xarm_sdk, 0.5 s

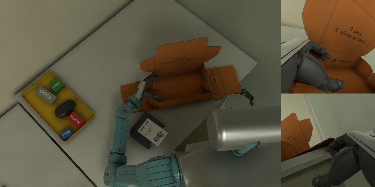R 430 -233 715, 41 91 -4, 75 -32 57, 71, tips 15 4 125, 21 90 126, 4 90 126. L 521 136 828, 2 -95 -33, -99 3 -15, 64, tips 20 -9 125, 21 -87 126, 8 -91 125. Base. Camera -79 329 2180, 40 -7 -92, -18 -98 -1
right.set_servo_cartesian([429.5, -232.9, 715.0, 93.5, -54.8, 152.6])
right.set_gripper_position(627)
right.move_thumb(15.0, 3.9, 124.5)
right.move_index(21.1, 89.8, 125.7)
right.move_middle(3.9, 89.7, 125.7)
left.set_servo_cartesian([521.2, 135.8, 828.4, -155.6, -69.0, -114.7])
left.set_gripper_position(571)
left.move_thumb(19.7, -9.3, 125.1)
left.move_index(21.0, -86.7, 125.9)
left.move_middle(7.6, -90.8, 124.6)
base.move(0.0, 0.0, 0.0)

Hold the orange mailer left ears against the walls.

right.set_servo_cartesian([430.8, -232.4, 714.2, 93.8, -54.9, 152.4])
right.set_gripper_position(626)
right.move_thumb(14.8, 4.5, 124.0)
right.move_middle(3.9, 89.9, 125.7)
left.set_servo_cartesian([522.2, 136.1, 827.4, -155.6, -69.0, -114.7])
left.set_gripper_position(603)
left.move_thumb(15.7, -6.3, 125.1)
left.move_index(21.0, -88.2, 125.9)
left.move_middle(4.6, -90.1, 125.6)
base.move(0.1, 0.1, 0.0)
